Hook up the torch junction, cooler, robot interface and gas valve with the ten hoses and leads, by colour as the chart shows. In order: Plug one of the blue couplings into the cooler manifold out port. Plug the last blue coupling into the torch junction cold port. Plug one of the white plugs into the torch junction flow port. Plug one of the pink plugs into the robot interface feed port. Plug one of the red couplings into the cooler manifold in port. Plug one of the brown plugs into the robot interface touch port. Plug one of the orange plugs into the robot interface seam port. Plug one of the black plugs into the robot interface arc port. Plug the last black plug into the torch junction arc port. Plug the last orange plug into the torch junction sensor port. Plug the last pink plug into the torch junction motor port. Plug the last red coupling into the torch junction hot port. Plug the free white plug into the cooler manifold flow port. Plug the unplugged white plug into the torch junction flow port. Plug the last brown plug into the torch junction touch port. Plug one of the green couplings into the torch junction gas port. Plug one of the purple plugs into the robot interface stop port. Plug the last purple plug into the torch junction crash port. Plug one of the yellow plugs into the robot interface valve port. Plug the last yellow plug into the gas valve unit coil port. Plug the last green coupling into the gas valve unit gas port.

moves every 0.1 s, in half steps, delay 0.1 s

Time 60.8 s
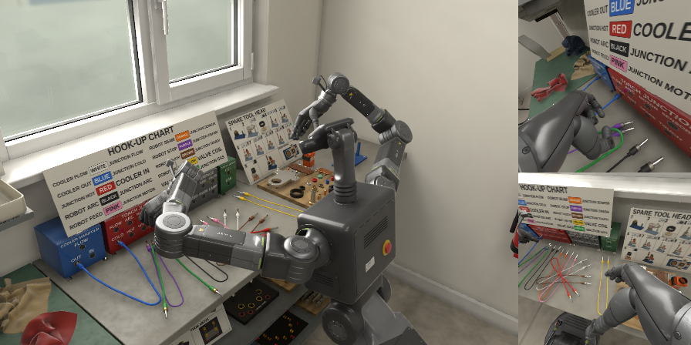C529 R549668623485579440430534563096t515488623i521606624m504606625r487607622l472604602e635670631 L421722559485596522584500555008t517470606i518436608m506456574r490460566l479461559e450680484

L607496579500528498500e520472567
L607498579498528499500e525472570
L607498579498528499500e530474575
L605498580498530499500e535478576
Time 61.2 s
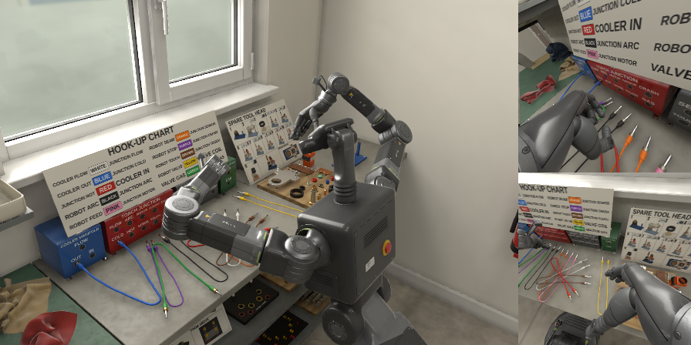C529 R549668623485579440430534563096t515488623i521606624m504606625r487607622l472604602e635671631 L443722576490597523592500538008t517470606i518436608m506456574r490460566l479461559e454674497

L603500576500528498500e535496576
L597510571500528498500e536502572
L587524561500526500500e531514562
L567534548500524500500
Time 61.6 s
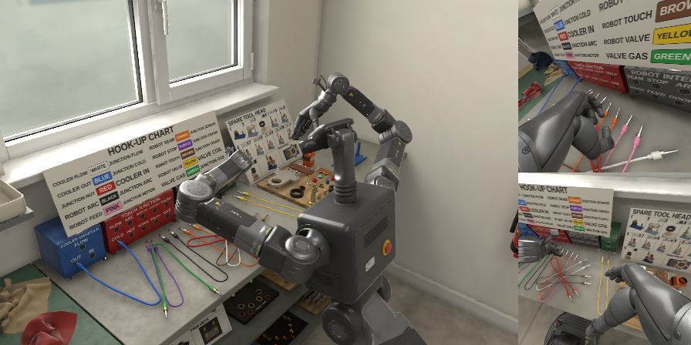C529 R549668624485579440430534563096t515488623i521606624m504606625r487607622l472604602e635670631 L463723591495597523598500520008t517470606i518436608m506456574r490460566l479461559e461672512

L551542533500520500500
L529538518500514500500
L516528508500510500500
L506516501
